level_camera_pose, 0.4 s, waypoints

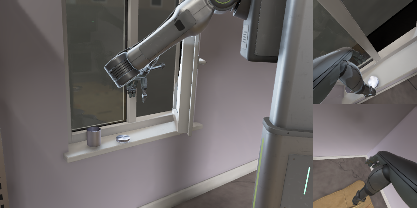R 1062 120 1500, 0 100 -1, 15 1 99, 114, tips 18 -13 147, 25 124 148, 5 125 149, -15 125 145, -33 123 122. L -82 391 1483, 0 100 -1, 59 -1 -81, 98, tips 18 2 148, 28 -114 149, 7 -114 149, -12 -48 79, -26 -46 71. Camera 635, 1 28 96, 100 -4 0
R766530625500600499515501599114t500500500i500500500m500500500r500500500l500500500 L479598621500600499559499419098t500500500i500500500m500500500r500500500l500500500

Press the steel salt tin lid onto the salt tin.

L463639618500600500585500447098
